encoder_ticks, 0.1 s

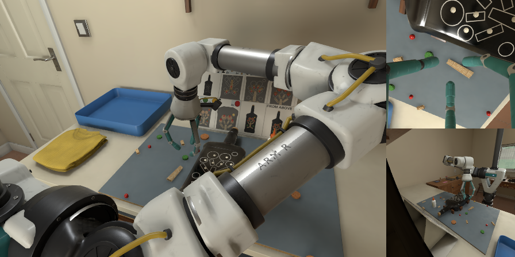R joints 129 39 -104 112 -72 76 73, 487 -40 122, 12 14 -98, -99 6 -11, 41, tips 0 -27 200, 23 14 199, -24 13 199. Torso joints 214. Camera 5 -362 576, 71 44 -55, 48 -87 -7
3514,2495,862,3323,1229,2914,2875,41,0,-27,200,23,14,199,-24,13,199,214

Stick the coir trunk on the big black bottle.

3481,2373,860,3271,1247,2957,2680,42,0,-27,200,24,14,199,-25,14,199,213
